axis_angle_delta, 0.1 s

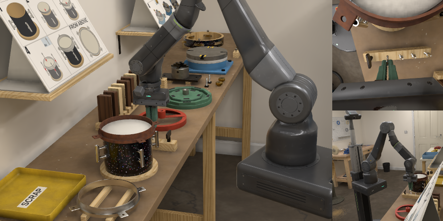R 527 73 927, 0 0 -100, 93 38 0, 4. Base. Camera -594 1350 1618, 60 -72 -36, -78 -63 -3

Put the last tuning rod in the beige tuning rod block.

position: 0.0 -0.1 -0.6; gripper: 0.0
base: 0.0 0.0 0.0
